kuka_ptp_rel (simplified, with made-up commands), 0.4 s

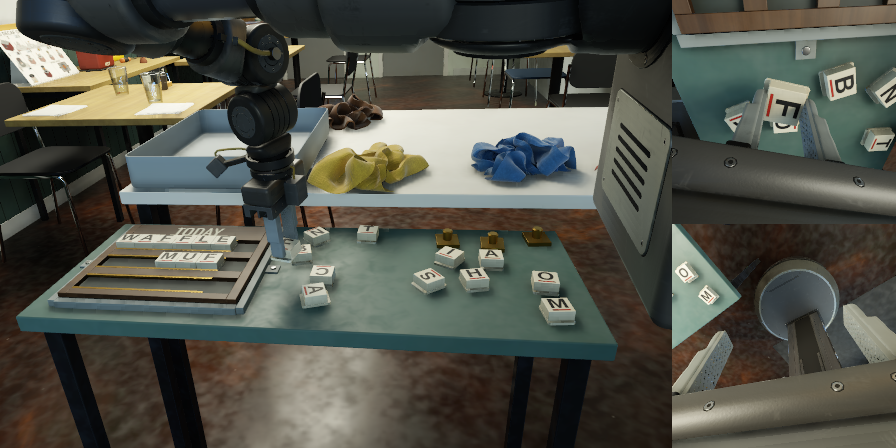R joints 126 13 -91 136 -68 29 -126, 322 -78 330, 0 0 -100, -26 -97 0, 110. L joints 94 82 -115 107 -64 -6 14, 386 547 71, 10 -3 -100, 98 -16 10, 33. Torso joints 692. Base. Camera -294 274 437, 87 24 -42, 25 -97 -5

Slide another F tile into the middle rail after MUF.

R: PTP_REL {A1 -0.03, A2 0.12, A3 -0.02, A4 0.07, A5 0.00, A6 -0.03, A7 -0.06}
L: PTP_REL {A1 -3.12, A2 1.63, A3 1.36, A4 -13.78, A5 3.56, A6 4.33, A7 -1.78}
L: GRIP(1.0)
